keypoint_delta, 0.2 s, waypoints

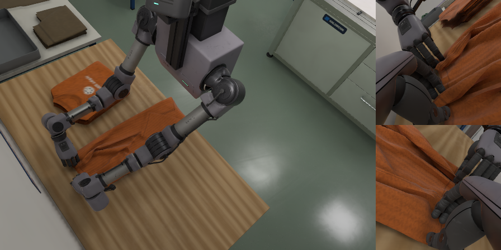R -337 1344 615, 0 100 0, 60 0 -80, 23, tips 15 28 124, 22 66 125, 5 66 125, -12 66 121, -32 66 109. L -256 1336 487, -16 97 18, 64 24 -73, 20, tips 15 -30 124, 22 -65 125, 5 -65 125, -12 -64 122, -32 -65 109. Base. Camera 1362, 14 84 53, 99 -16 0

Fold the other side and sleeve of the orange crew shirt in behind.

R501502501497500504502500497t500500500i500501501m500500501r500500500l500500500 L500500500493496509508502492t501490497i500504499m500502499r500503500l501504500 B500500500
